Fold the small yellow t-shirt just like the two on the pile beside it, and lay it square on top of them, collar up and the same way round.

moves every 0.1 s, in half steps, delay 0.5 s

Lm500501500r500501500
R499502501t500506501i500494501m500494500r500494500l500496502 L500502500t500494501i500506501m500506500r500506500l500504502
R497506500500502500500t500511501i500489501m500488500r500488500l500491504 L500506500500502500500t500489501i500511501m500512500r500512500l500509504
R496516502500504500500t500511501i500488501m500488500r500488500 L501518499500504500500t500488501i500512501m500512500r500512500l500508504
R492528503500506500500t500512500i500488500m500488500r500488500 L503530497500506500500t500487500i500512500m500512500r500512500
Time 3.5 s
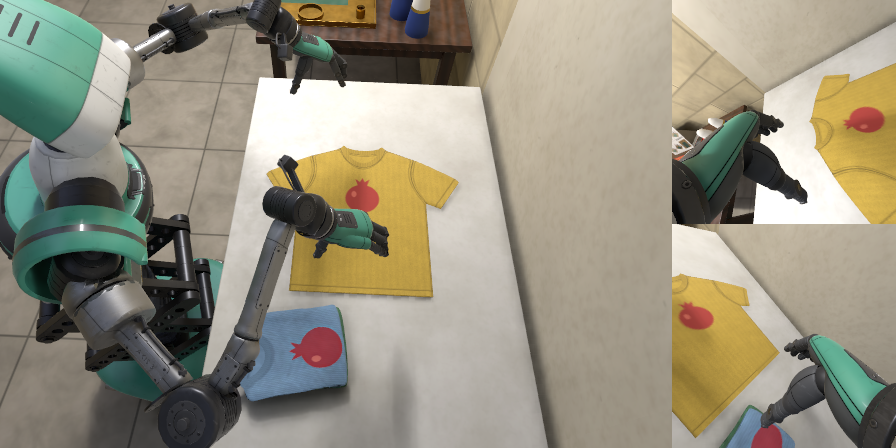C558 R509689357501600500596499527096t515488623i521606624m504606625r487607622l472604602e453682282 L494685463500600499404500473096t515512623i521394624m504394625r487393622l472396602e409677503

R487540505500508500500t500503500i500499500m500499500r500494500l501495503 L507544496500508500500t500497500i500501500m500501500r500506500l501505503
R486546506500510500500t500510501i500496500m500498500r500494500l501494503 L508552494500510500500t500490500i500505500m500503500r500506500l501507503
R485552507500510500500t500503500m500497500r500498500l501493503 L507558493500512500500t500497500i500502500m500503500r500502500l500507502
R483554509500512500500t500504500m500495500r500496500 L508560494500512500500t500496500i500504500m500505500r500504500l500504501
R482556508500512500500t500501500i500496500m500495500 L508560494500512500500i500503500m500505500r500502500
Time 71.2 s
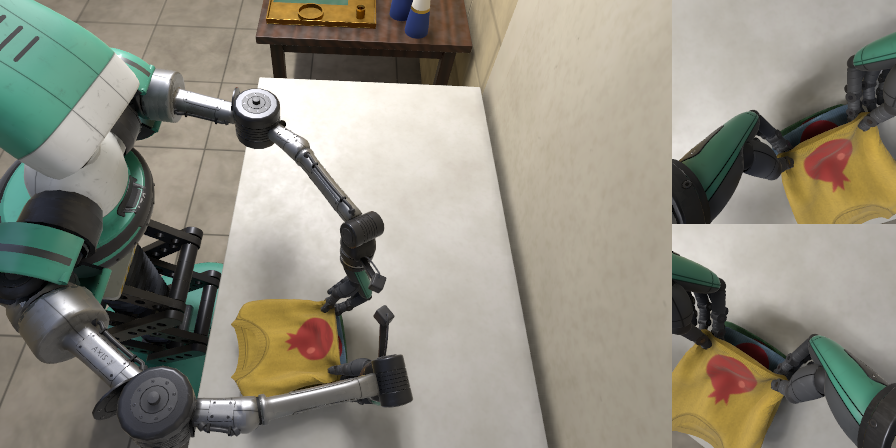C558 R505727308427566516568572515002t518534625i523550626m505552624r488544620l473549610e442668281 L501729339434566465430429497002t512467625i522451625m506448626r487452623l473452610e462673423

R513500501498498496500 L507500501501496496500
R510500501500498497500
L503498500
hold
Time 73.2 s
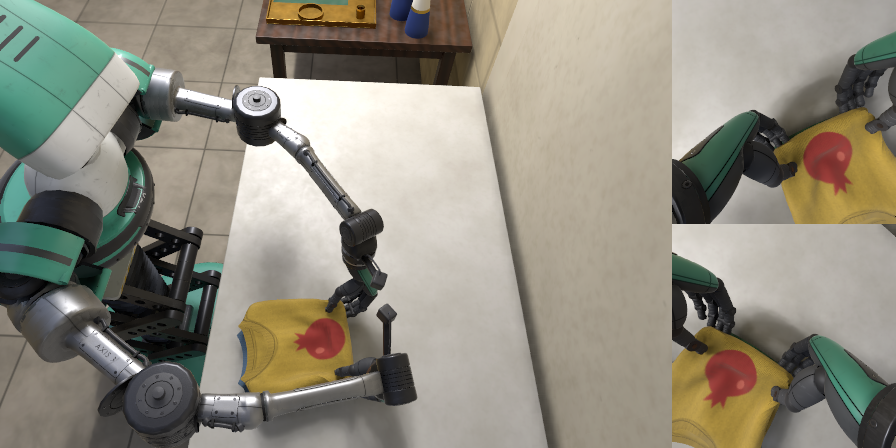C558 R510728309431571515572567517031t515524624i521570625m504569625r487569622l473570609e443669282 L505729340439571464426433495030t515475624i520430625m504430625r488431621l472430609e463673424

R501494501500502497500 L503496500
R501494501 L504496501500502497500
R506494500500502497500 L510494501500502497500
R510494501500502497500 L513492501500502497500
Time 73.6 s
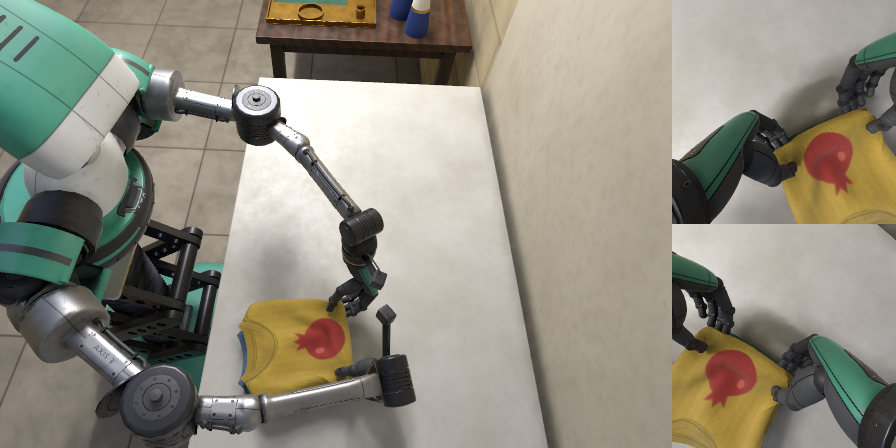C558 R510727309432571516573566517029t515525624i521568625m504569625r487569622l473570609e443669281 L505729340440572465425434495029t515475624i521431625m504431625r488431621l473429609e463672424

R514494502501502496500 L516492501501502496500
R514492502501502496500 L517492502501502496500
R513492501501502496500 L516492504500502494500
R513490501501502493500 L514490502500502494500
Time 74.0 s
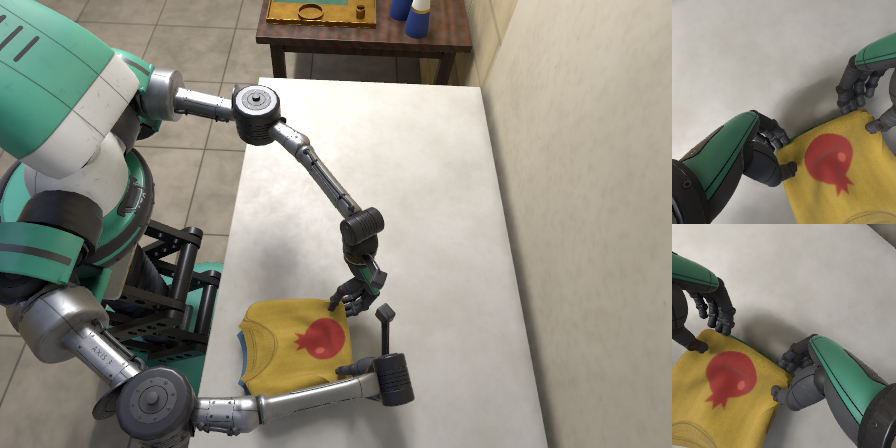C558 R511726309434573517575564516029t515525624i521568625m504569625r487569622l473570609e442668281 L507728340441573466423436496029t515475624i521432625m504431625r488431621l473429609e462672423

R513486501501502490500 L514486502501502490500
R511482500501502487500 L513484504503502489500
R510480498501502487500 L513480507502502486500
R510478496501502484500 L510478507501502484500e505478521
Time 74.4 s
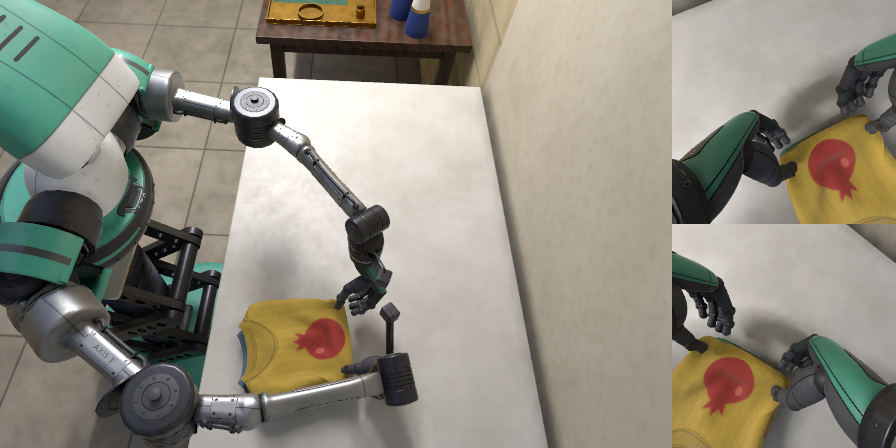C558 R513725309436574518577563515029t515525624i521568625m504569625r487569622l473570609e443668282 L510726340442574467422438497029t515475624i521432625m504431625r488431621l473429609e462671421

R506476494501502484500 L504476507501502484500e506474522
R501474496501502484500 L502476507502500486500
R498472496502500486500 L497472506501500487500
R497470492501500487500 L495472509501500487500
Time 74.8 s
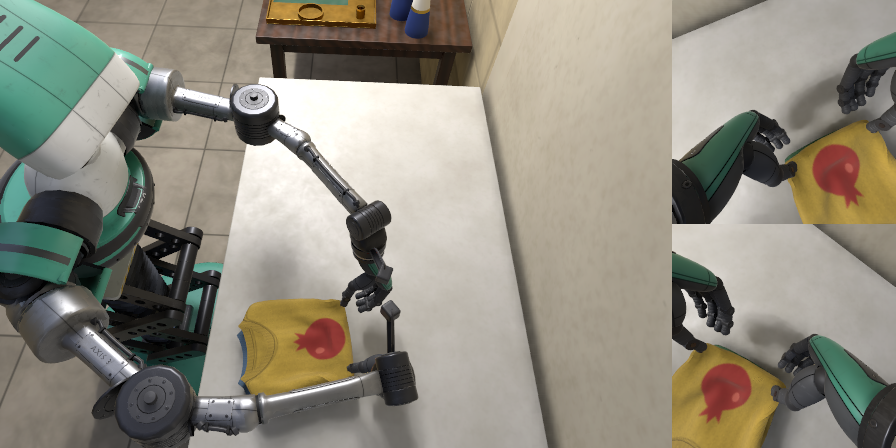C558 R516723309442579520581557515029t515525624i521568625m504569625r487569622l473570609e442667281 L513724341447579469418443497029t515475624i521432625m504431625r488431621l473429609e462670422

R496468490501500487500 L492468509501500487500
R496466490501500487500 L490466510501500487500
R493464490501500487500e475484479 L490464510501500487500
R491460489503500489500 L489464512501500487500
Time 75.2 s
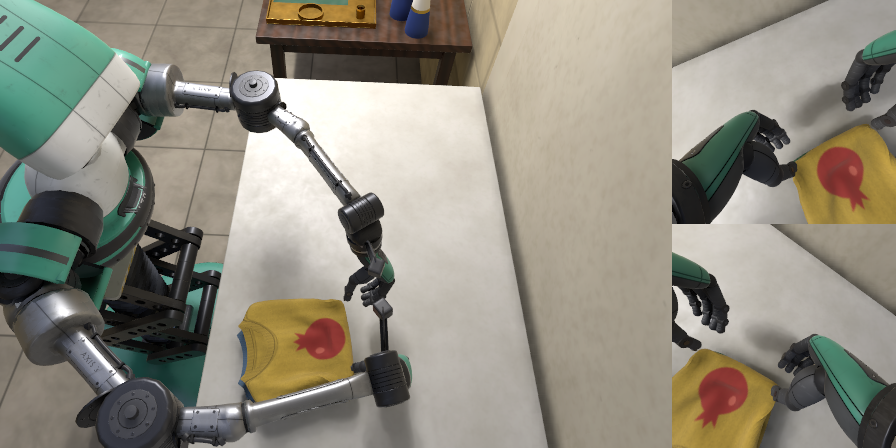C558 R518718308451584521587547514029t515525624i521568625m504569625r487569622l473570609e438665276 L515719342456584470412453498029t515475624i521432625m504431625r488431621l473429609e463665426

R488462489501500490500 L488464510501500490500
R488468489501500490500 L486466509500500492500
R491476492501500493500 L489476506500500494500
R494484494 L493486504
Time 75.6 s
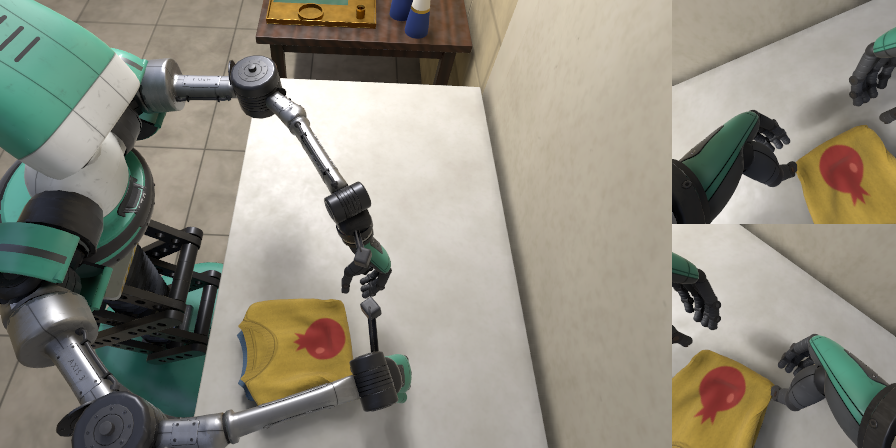C558 R517711306459589522591539515029t515525624i521568625m504569625r487569622l473570609e434664272 L514712344464589471408462497029t515475624i521432625m504431625r488431621l473429609e463661432

L497494500501500499500
R500498500
hold
hold
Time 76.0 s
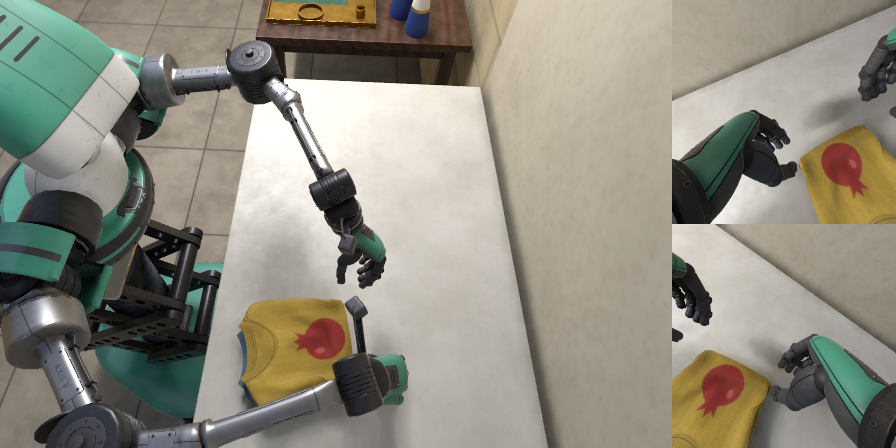C558 R515704304466591522594531515029t515525624i521568625m504569625r487569622l473570609e428661268 L511705346471591471405469497029t515475624i521432625m504431625r488431621l473429609e463656437

R496498499499500499500t500497500i500503500m500503500r500503500l500504500 L499498504t500502500i500497500m500498500r500497500l500497500
R493496496t500491500i500509500m500508500r500509500l500509500 L497496509t500508500i500492500m500492500r500491500l500492500
R488494492500500497500t500486500i500514500m500514500r500514500l500513500 L495494517501502499500t500513500i500487500m500487500r500488500l500488500
R483492489498502496500t500483500i500517500m500516500r500516500l500514500 L492492526503502497500t500517500i500484500m500485500r500484500l500484500e496486524
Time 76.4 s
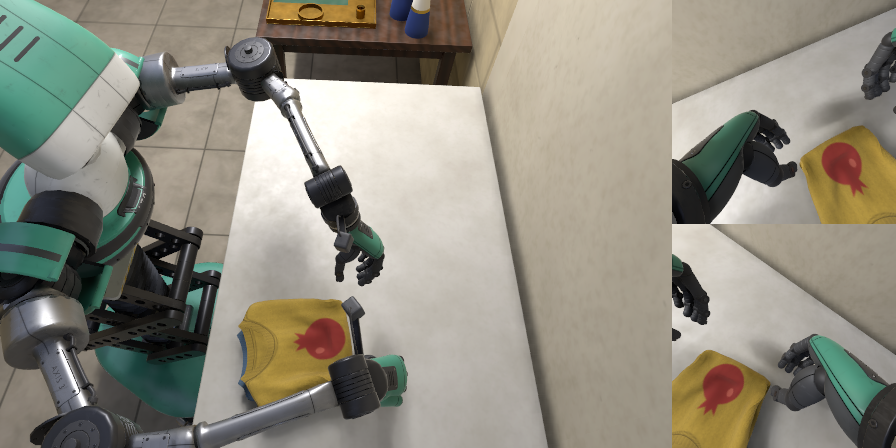C558 R515703304466591523594531515029t515525624i521568625m504569625r487569622l473570609e427661267 L511704346472592471405470497029t515475624i521432625m504431625r488431621l473429609e463655438

R473488485496504496500t500482500i500517500m500518500r500516500l501513499 L491490538504502496500t500518500i500482500m500483500r500484500l500484498
R466482481494504494500t500482500i500514500m500518500r500516500l501512496 L488486547506502494500t500519500i500485500m500482500r500482500l500486496
R460480476494502492500t501485499i500517499m500518500r500515500l500511495 L489484555507504493500t500516500i500485500m500481500r500483500l501490496
R457478473494502492500t500487498i500513499m500513500r500514500l500509496 L487484560507504493500t500513498i500489499m500486499r500489500
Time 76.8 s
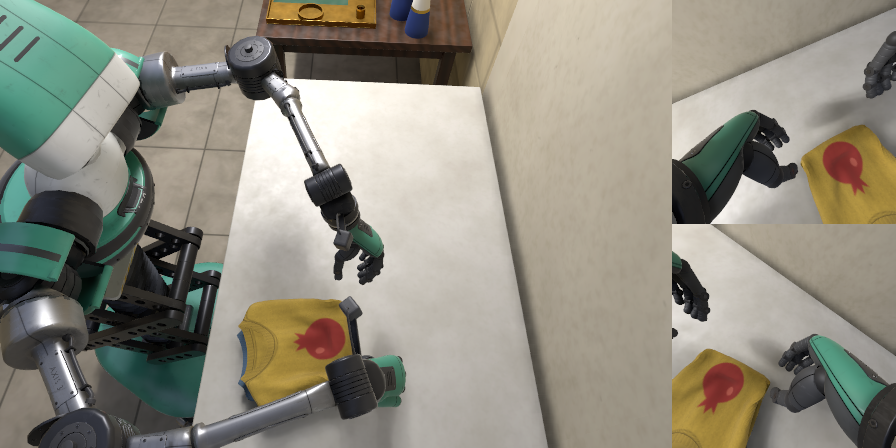C558 R514703303467592522594530515039t515520624i521574625m504574625r487575622l472577610e426661266 L511704347472592471405470497038t515479625i521427626m504427625r488426622l472424609e463655439

R454480473493504493500 L485484563507504493500i500493499r500493500l500493496
R454480473493504493500l499506497 L485482563507502493500i500496499m500497500r500496500l499494497e480480556
R454478473494504492500l499507497 L486482561508502494500r500497500
R455478471494504492500 L486484561508504494500
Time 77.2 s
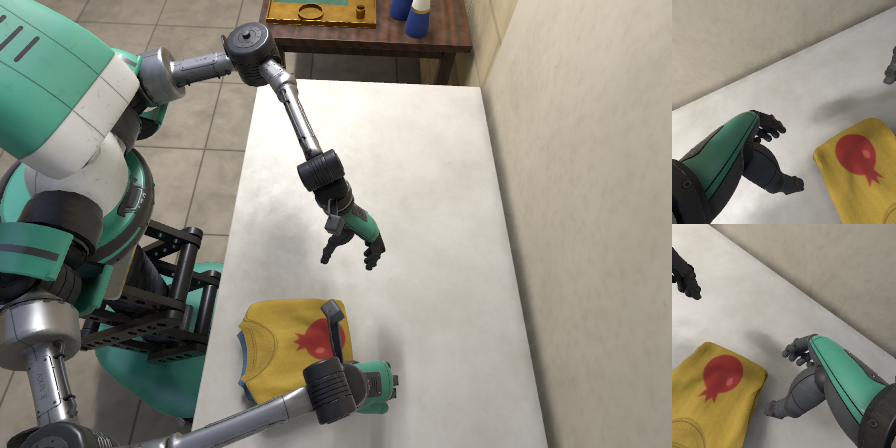C558 R509700299471594520596527512083t515498625i521595625m504597625r487595622l474592608e420661263 L509702356475594475403474498082t515502625i521405626m504405626r488405622l473406607e462652446

R457478473493504493500l499504498 L486482561508504494500
R456480474494504494500 L486482564507504493500
R456480474493504493500 L487482563507504493500
R455478471493504493500 L486484561507504493500
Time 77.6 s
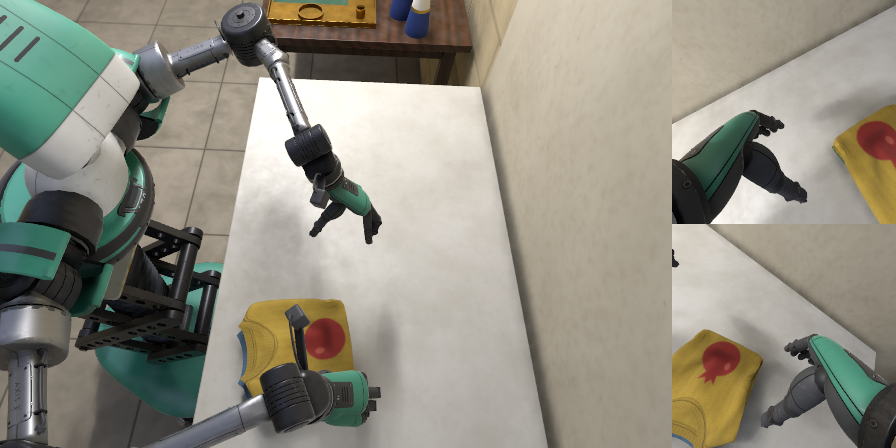C558 R500696293478596516597521508096t515488623i521606624m504606625r487607622l473599605e409661258 L507698369481596480402480498096t515512623i521396625m504394625r488394622l472396603e458649458

R455478471494504492500 L486482561507504493500e469492545
R455480471494504492500 L486484561508504494500
R454480473493502493500 L486482561508504494500
R456480474493502493500 L486484561507502493500
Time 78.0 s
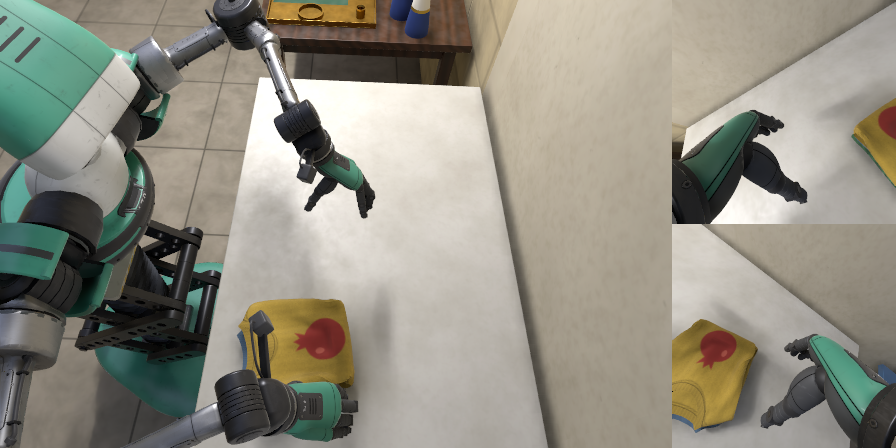C558 R491692287484598512599516504096t515488623i521606624m504606625r487607622l472605602e398663255 L504695383486598486401486500096t515512623i521396625m504394626r488393622l472395602e454647468

R457478473494504492500 L486484561507502493500
R457480473494504492500e456520502 L486484561507504493500
R458480474494504494500e462524505 L487484557506504494500e460504539
R463484478494504494500 L488486550506502494500
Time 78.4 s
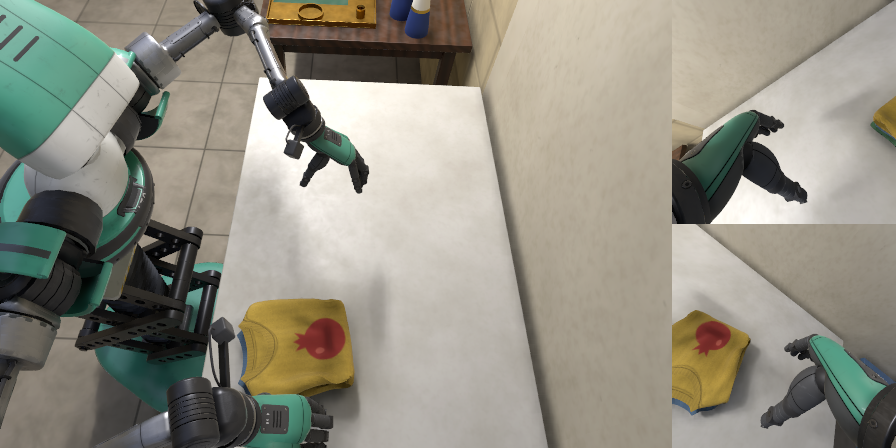C558 R481687281491599508600509500096t515488623i521606624m504606625r487607622l472605602e387666253 L502691396491599491400491502096t515512623i521396625m504394626r488393622l472395602e447646479

R473486482496502496500 L492486540506502494500
R477492486497502497500 L494494530
R486492492 L496494518503502500500
R493496496499500499500 L497496511
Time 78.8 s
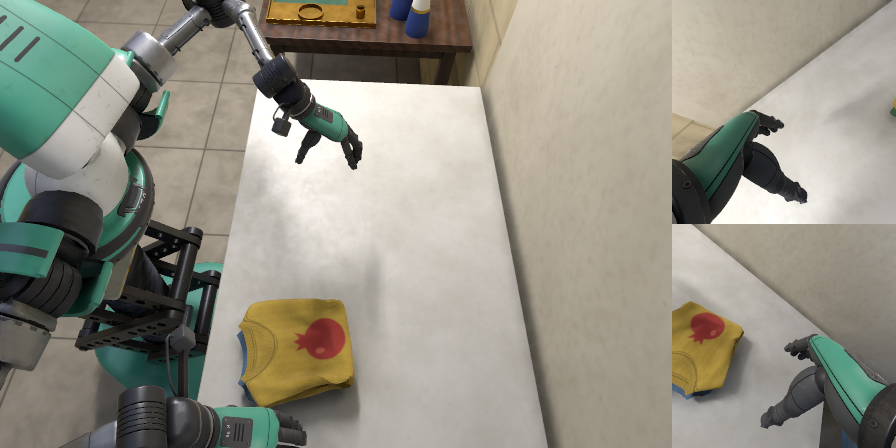C558 R472683276497600503600503498096t515488623i521606624m504606625r487607622l472605602e376669254 L499688409496600496400497504096t515512623i521396625m504394626r488393622l472395602e439648488

R497498497 L500498506501500499500
hold
hold
hold
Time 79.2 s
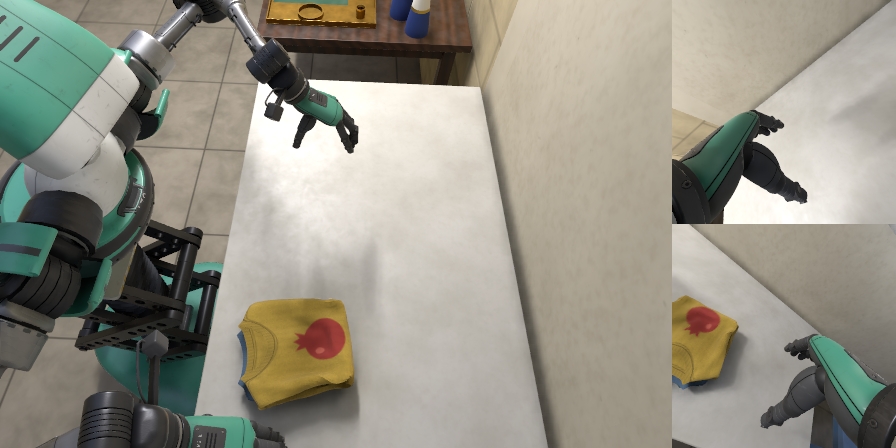C558 R467681272500600500600500495096t515488623i521606624m504606625r487607622l472605602e370672255 L498686417499600499400500505096t515512623i521396625m504394626r488393622l472395602e433649494

hold
hold
hold
hold
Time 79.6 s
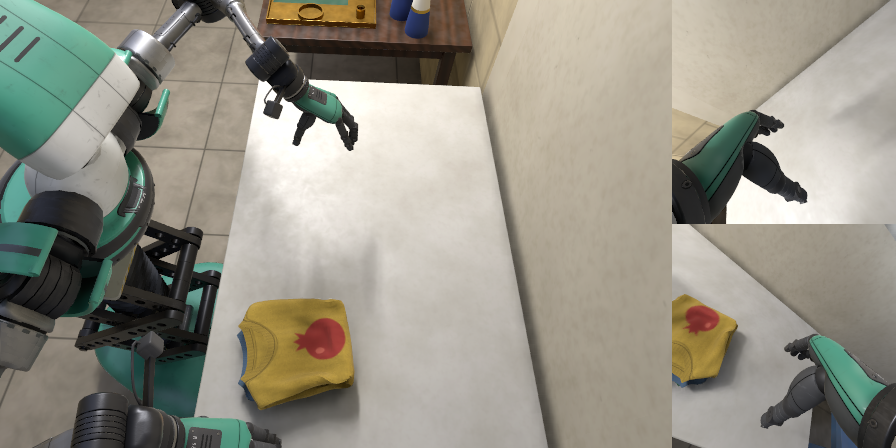C558 R466681271500600500600500495096t515488623i521606624m504606625r487607622l472605602e369673255 L498685418500600500400500505096t515512623i521396625m504394626r488393622l472395602e432650495

hold
hold
hold
hold
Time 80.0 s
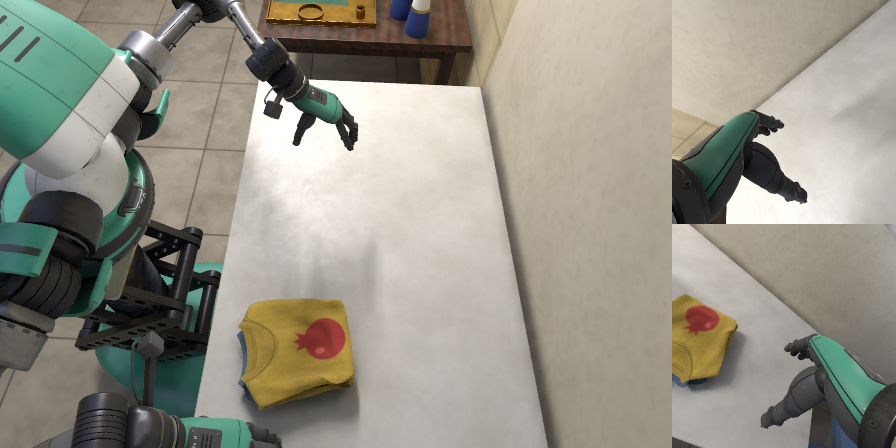C558 R466681271500600500600500495096t515488623i521606624m504606625r487607622l472605602e369673255 L498685418500600500400500505096t515512623i521396625m504394626r488393622l472395602e432650495

hold
hold
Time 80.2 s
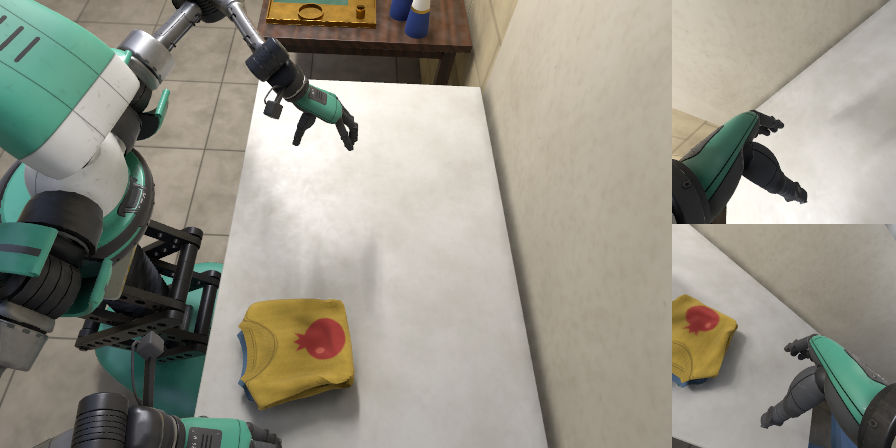C558 R466681271500600500600500495096t515488623i521606624m504606625r487607622l472605602e369673255 L498685418500600500400500505096t515512623i521396625m504394626r488393622l472395602e432650495

hold
hold
hold
hold
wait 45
done
